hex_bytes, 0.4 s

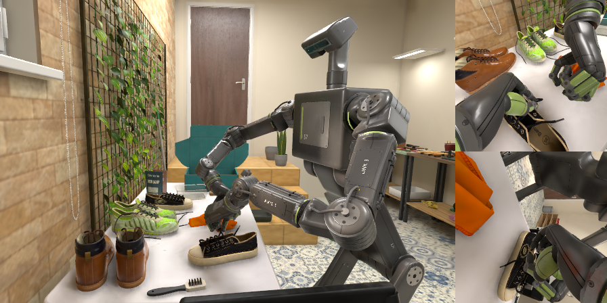R -2 379 966, -10 73 -68, 99 10 -5, 5, tips 18 32 106, 18 61 107, 6 43 74, -10 41 66, -21 39 59. L -18 381 900, 12 90 43, 97 -2 -25, 0, tips 15 -39 125, 16 -54 126, 6 -44 66, -10 -40 59, -21 -40 53. Base. Camera 467, 0 13 99, 100 -2 0

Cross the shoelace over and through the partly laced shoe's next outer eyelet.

800800800800800800F238008008008008008007FE7FF7F480080080080080080080581180E78882F939FFF8008008008008008008007F27DD7F47F77FB7FE7FB7EF800800800
